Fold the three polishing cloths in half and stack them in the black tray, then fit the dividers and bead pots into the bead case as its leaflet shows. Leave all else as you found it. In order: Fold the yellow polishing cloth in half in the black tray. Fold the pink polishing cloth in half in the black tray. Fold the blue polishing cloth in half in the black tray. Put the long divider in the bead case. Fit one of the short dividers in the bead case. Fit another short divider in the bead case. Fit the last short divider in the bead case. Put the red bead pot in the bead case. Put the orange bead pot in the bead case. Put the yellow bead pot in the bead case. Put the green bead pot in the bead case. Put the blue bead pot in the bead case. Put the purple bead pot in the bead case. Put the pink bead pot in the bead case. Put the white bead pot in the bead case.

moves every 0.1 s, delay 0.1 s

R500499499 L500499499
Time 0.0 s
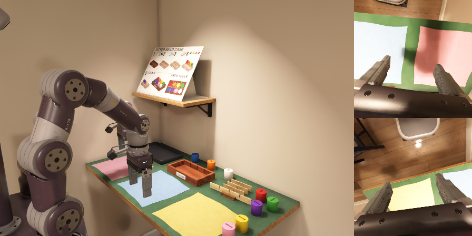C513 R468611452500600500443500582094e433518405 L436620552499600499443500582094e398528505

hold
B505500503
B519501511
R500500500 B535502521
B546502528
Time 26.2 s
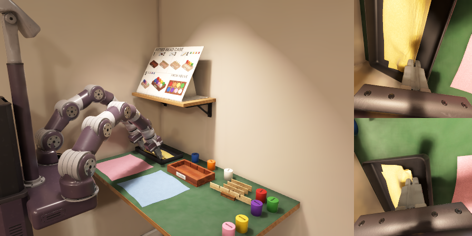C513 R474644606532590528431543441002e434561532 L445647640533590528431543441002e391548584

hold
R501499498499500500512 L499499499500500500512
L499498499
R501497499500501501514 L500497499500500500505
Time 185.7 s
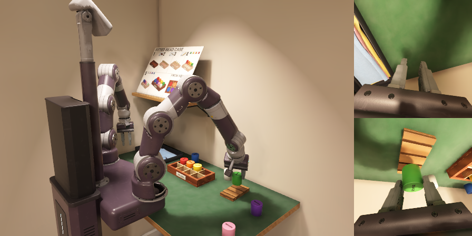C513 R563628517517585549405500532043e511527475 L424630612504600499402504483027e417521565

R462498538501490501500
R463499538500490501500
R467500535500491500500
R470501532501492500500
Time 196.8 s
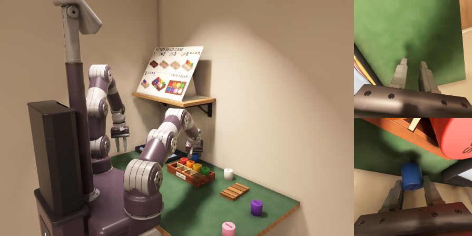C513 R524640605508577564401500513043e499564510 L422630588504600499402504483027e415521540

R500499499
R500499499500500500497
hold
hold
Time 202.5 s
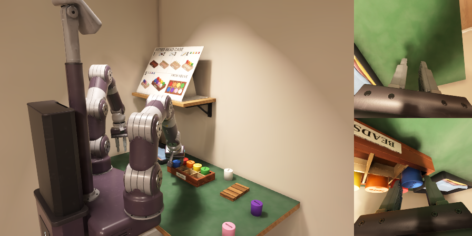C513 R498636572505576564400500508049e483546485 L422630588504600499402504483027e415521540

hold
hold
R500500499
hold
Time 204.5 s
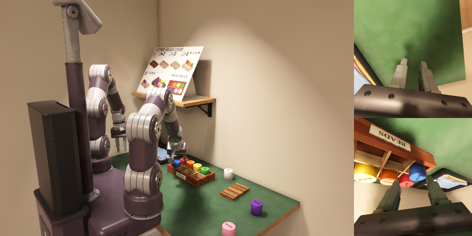C513 R501629564506578563401500510056e484538479 L422630588504600499402504483027e415521540

R529498459498506501500
R532499457497507501500
R534500456497507501503
R534500455498507500500e507494479
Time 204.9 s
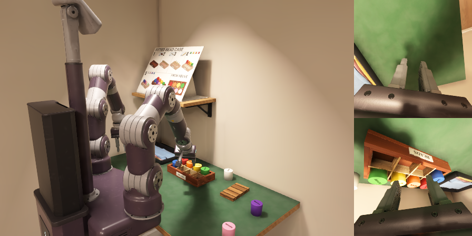C513 R513628548511579560402499519056e486535468 L422630588504600499402504483027e415521540

R535501455498508500500e507494481
R535500455498508500500e509491485 Le500500501
R535500455497508501500e511489489 Le500501500
R535500456497508501500e513489491 Le500501499
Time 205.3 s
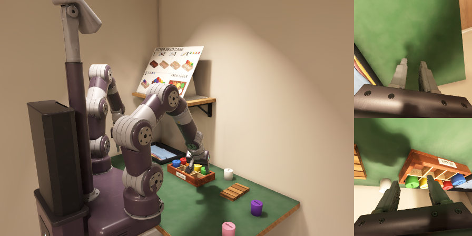C513 R528629530516581557404499529059e489532460 L422630588504600499402504483027e415521541

R535501456498508500500e514492490 Le500502499
R535500456498508500500e512495488
R535500456498508500503e513497488 Le500501499
R535499456498508500500
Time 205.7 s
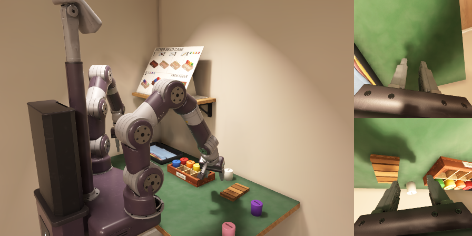C513 R542629512521582553408499539059e494529455 L422630588504600499402504483027e415522540

R535500455498508500500
R535500456498507501500
R535500457498507501500
R534502460498507500500
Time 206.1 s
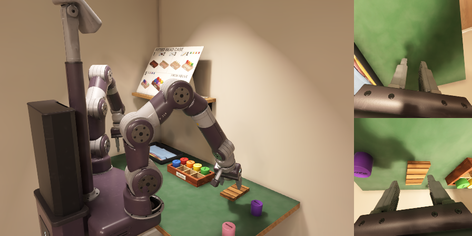C513 R557629494526584549412499548062e500529450 L422630588504600499402504483027e415522540

R531504464498506500500
R528506469499505500500
R525509475499504499500
R519512484
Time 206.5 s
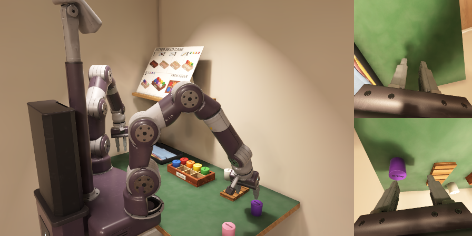C513 R570630479528585545416499555062e508531446 L422630588504600499402504483027e415522540

R513515492
R507516499500501500500
R504516502
R502513503
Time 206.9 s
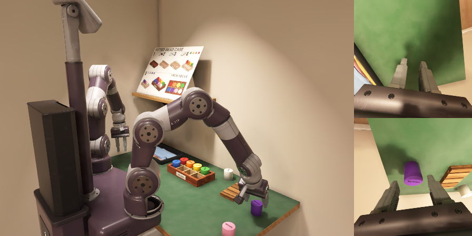C513 R576636475530585544417500556062e515536445 L422629587504600499402504483027e415522540

R501509502
R500504501
hold
hold
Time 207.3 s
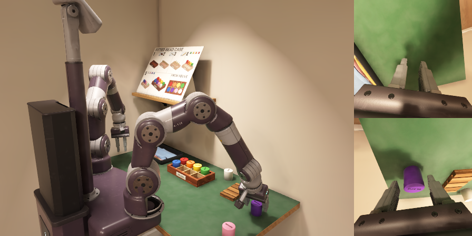C513 R577641477530585544418500557062e517539446 L422630587504600499402504483027e415522540

R500500501500500500497
R501500502
R501500502500500500497
hold
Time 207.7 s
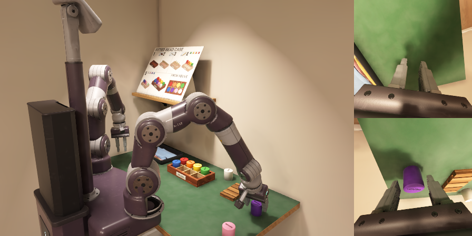C513 R577641477530585544418500557059e517539446 L422630587504600499402504483027e415522540

R499499500500500500497
hold
R500499499500500500497
hold
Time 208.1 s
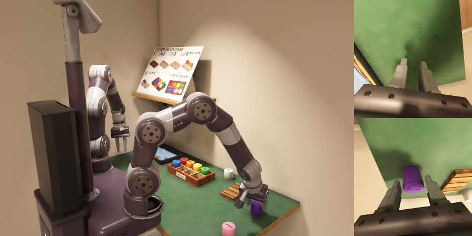C513 R577641477530585544418500557053e517539446 L422630587504600499402504483027e415522540

R500499500500500500497
R499499500
R499499500500500499497
hold
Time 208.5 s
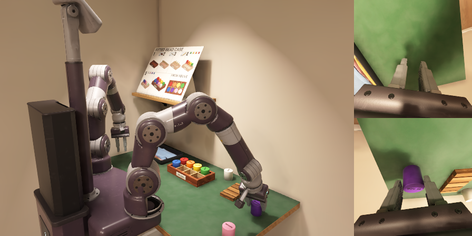C513 R578641477530585544418500557047e517539446 L422630587504600499402504483027e415522540

R499499499500500500497
hold
R500500499500500500497
hold
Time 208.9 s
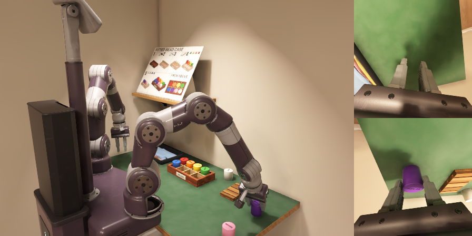C513 R578641477530585544418500557043e517539446 L422630588504600499402504483027e415522540

hold
R499500500500500500497
hold
R499496500 Le499505495
R498490501
R494483505500499500500
R488477511500498500500
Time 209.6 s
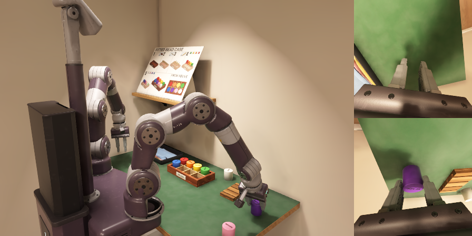C513 R577640478530585543418500557043e516539446 L422630587504600499402504483027e415523539

R479478517500496500500
R472481524500494500500
R467486530501493500500
R464490535501492500500
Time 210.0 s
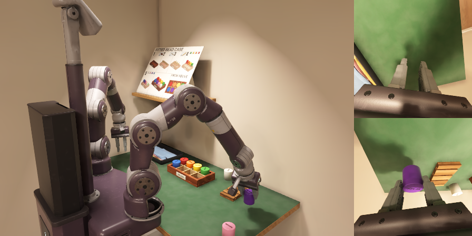C513 R569631484528585545415501553043e508532448 L422630587504600499402504483027e415523539

R463494537500491500500
R463497539500490501500
R463498539500490501500
R463497539501490500500
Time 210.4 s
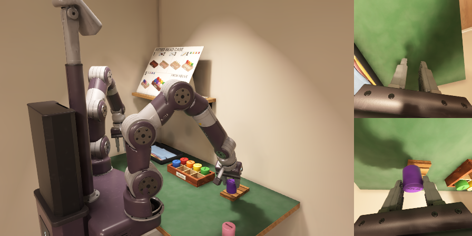C513 R554629500523585548409501542043e499529452 L422630588504600499402504483027e415523539

R462497540501490500500
R462498540501491500500
R463498539500491501500
R465498539500491501500
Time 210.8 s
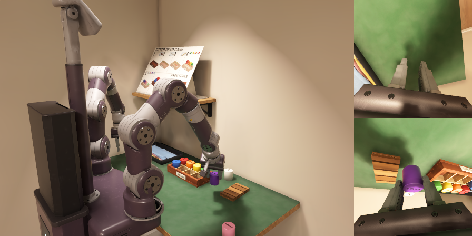C513 R538628516516585550405501530043e494529457 L422630588504600499402504483027e415523539

R467499539501492500500
R469499539501493500500
R471500538501493500500
R472500539501493501500
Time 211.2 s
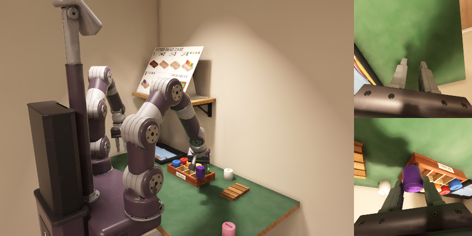C513 R524628532511585551402501519043e491529465 L422630588504600499402504483027e415523539

R473500538501494500500
R475501536501495500500
R478502534
R482502532501498500500
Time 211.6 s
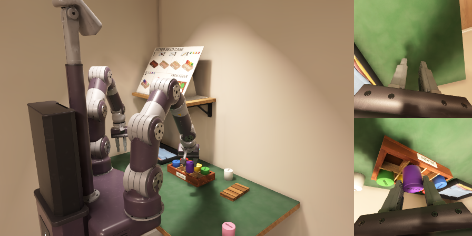C513 R513629548506585552401501511043e489530475 L422630588504600499402504483027e415523539

R486502527501498500500
R490501520
R494500511
R497499504
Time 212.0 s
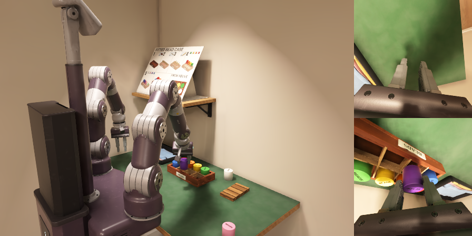C513 R507630559505585552400501509043e488532483 L422630588504600499402504483027e415523539

hold
hold
hold
R501500500
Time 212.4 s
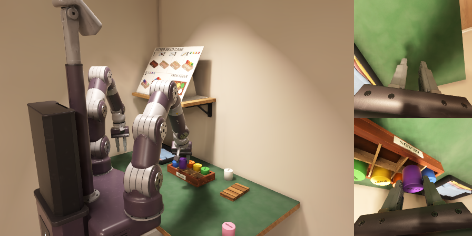C513 R506630560505585553400500508043e488533484 L422630588504600499402504483027e415523539

R501502500
R500506499
R500509498
R500511498
